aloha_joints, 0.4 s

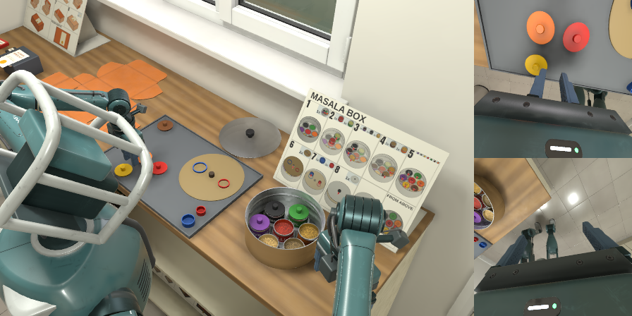R joints 115 49 -92 98 -71 105 -129, 442 -237 290, 0 0 -100, 0 -100 0, 110. L joints 66 116 -81 124 92 -73 31, 234 491 82, 1 0 -100, 37 -93 1, 28. Torso joints 398. Base. Camera 86 -553 1035, 31 65 -69, 90 -43 0
[1.155, 2.019, -1.414, 2.163, 1.600, -1.282, 0.535, 0.25, 2.011, 0.861, -1.599, 1.717, -1.235, 1.827, -2.245, 1.00, 0.398, 0.000, 0.000, 0.000]

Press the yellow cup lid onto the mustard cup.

[1.138, 2.082, -1.499, 2.091, 1.603, -1.195, 0.391, 0.25, 2.012, 0.860, -1.599, 1.715, -1.234, 1.828, -2.246, 1.00, 0.397, 0.000, 0.000, 0.000]
